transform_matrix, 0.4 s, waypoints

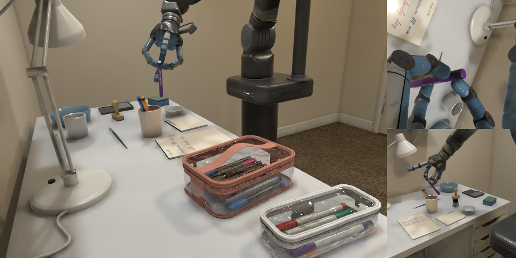R 543 206 225, 46 43 -77, 88 -34 34, 9, tips 0 -13 132, 101 0 140, -1 12 132, -57 0 154. Camera 807 1006 329, -39 -86 -34, -90 43 -6
matrix: 0.121 0.877 0.464 0.543 0.835 -0.343 0.431 0.206 0.537 0.335 -0.774 0.225; gripper: 0.009; thumb: 0.000 -0.013 0.132; index: 0.101 0.000 0.140; middle: -0.001 0.012 0.132; ring: -0.057 0.000 0.154

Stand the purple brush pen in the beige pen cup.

matrix: 0.227 0.783 0.580 0.592 0.555 -0.593 0.583 0.202 0.800 0.190 -0.569 0.242; gripper: 0.000; thumb: 0.000 -0.010 0.130; middle: 0.000 0.008 0.130; ring: -0.054 -0.001 0.154
